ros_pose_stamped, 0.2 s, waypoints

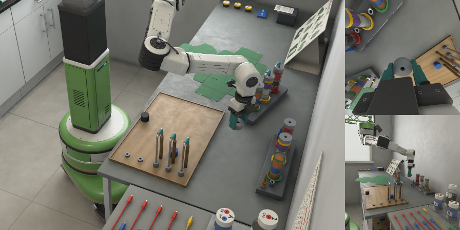R 737 -235 1002, -1 0 -100, -49 -87 0, 48. Base. Camera 936 -1534 2121, -26 71 -65, 92 39 6
pose: {position: {x: 0.7368, y: -0.2355, z: 1.0015}, orientation: {x: -0.967, y: 0.255, z: 0.005, w: 0.001}}
gripper: {position: 0.0479}
base: {forward: 0.0000, left: 0.0000, turn_left: 0.000}

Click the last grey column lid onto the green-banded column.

pose: {position: {x: 0.8001, y: -0.2513, z: 1.0113}, orientation: {x: -0.968, y: 0.252, z: 0.000, w: 0.001}}
gripper: {position: 0.0297}
base: {forward: 0.0000, left: 0.0002, turn_left: 0.001}
